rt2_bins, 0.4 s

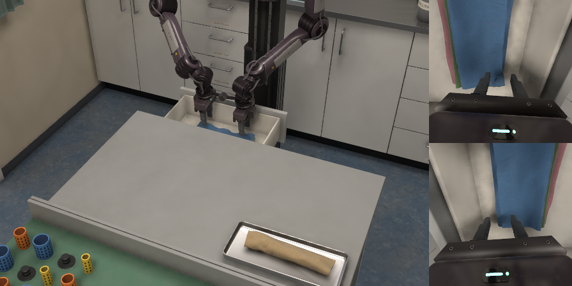R 259 -111 742, -10 0 -99, 99 0 -10, 46. L 261 54 742, -10 0 -99, -99 1 10, 45. Base. Camera 1916 694 2069, -71 -33 -62, -41 91 -1

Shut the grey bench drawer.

0 121 128 127 127 142 128 182 122 128 127 129 141 128 181 128 128 128
